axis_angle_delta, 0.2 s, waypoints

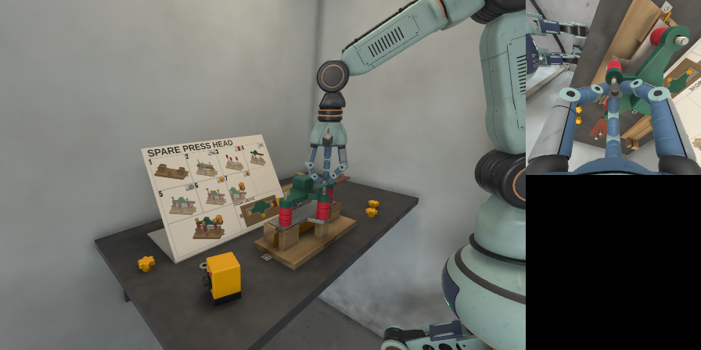R 361 72 189, -1 -1 -100, 95 -31 -1, 18, tips 0 -15 146, 17 10 146, -14 8 145. Base. Camera 210 729 391, 44 -85 -29, -89 -46 1

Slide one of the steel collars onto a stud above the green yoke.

position: -0.1 0.0 -1.1; rotation: 0.35 -0.90 0.26 0.1; gripper: 0.3; thumb: 0.0 0.6 -0.3; index: -1.1 -0.5 -0.5; middle: 0.8 -0.3 -0.4
base: 0.0 0.0 0.0
